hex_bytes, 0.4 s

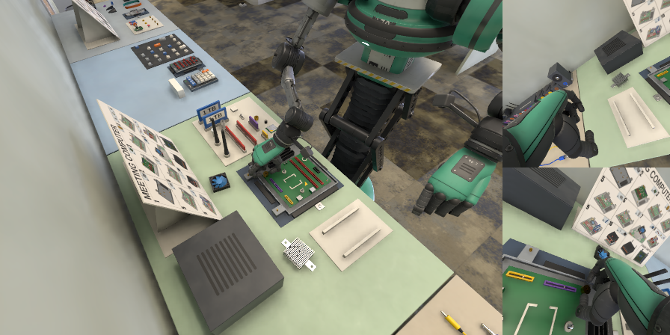R 14 687 502, 0 100 -1, -96 0 -29, 14, tips 17 27 106, 17 68 108, 7 43 74, -10 40 66, -21 39 60. L 337 489 273, -1 100 0, 74 1 67, 24, tips 17 -20 107, 16 -74 108, 6 -44 74, -10 -40 66, -21 -39 59. Base. Camera 703, -4 79 61, 100 5 0

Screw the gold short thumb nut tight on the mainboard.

8078037FB7F9807474DA7800800800800800800800800800800800800800800800800800800800800800BE4800800800800800800800800800800800800800800800800800800
